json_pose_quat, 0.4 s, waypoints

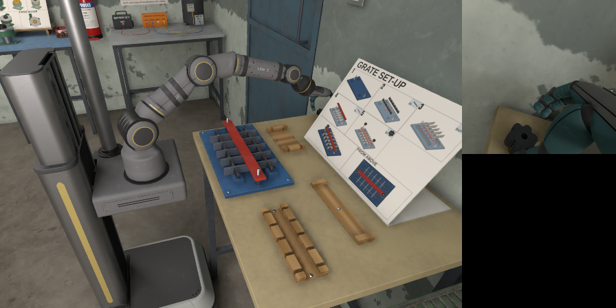R 741 61 907, 32 18 -93, 89 -40 23, 57, tips 12 5 105, 20 74 105, 5 74 106. Base. Camera 112 -843 1408, 23 79 -57, 96 -28 -1
{"arm": {"position": [0.741, 0.061, 0.907], "rotation": [0.015, 0.815, 0.547, 0.189], "gripper": 0.057, "thumb": [0.012, 0.005, 0.105], "index": [0.020, 0.074, 0.105], "middle": [0.005, 0.074, 0.106]}, "base": [0.000, 0.000, 0.000]}

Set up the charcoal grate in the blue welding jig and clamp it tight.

{"arm": {"position": [0.743, 0.063, 0.882], "thumb": [0.012, 0.005, 0.104]}}
